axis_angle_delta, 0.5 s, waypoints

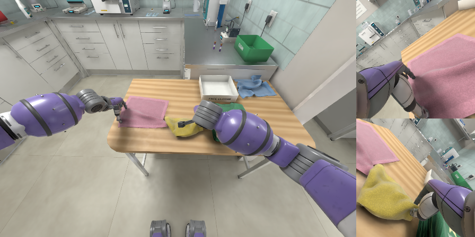R 492 -103 856, 4 -18 -98, 100 2 3, 1, tips 15 36 124, 16 58 125, 7 45 62, -10 43 56. L 587 301 816, 2 -1 -100, -100 2 -2, 60, tips 17 6 123, 16 -94 126, 6 -44 75, -10 -40 67. Base. Head 0 52. Camera 160 0 1310, 62 0 -78, 0 -100 0

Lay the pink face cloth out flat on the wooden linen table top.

right position: -3.4 1.2 -2.0; rotation: 0.62 0.50 -0.61 2.9; gripper: 0.0; thumb: 0.1 1.5 -0.5; index: 0.2 -1.3 -0.5; middle: 0.0 -0.1 0.1; ring: 0.0 0.0 0.0
left position: -0.1 0.1 -0.3; rotation: 0.43 0.90 0.01 0.3; gripper: 5.9; thumb: 0.1 0.0 0.0; index: -0.1 0.2 0.0; middle: 0.0 0.0 0.0; ring: 0.0 0.0 0.0
base: 0.0 0.0 0.0
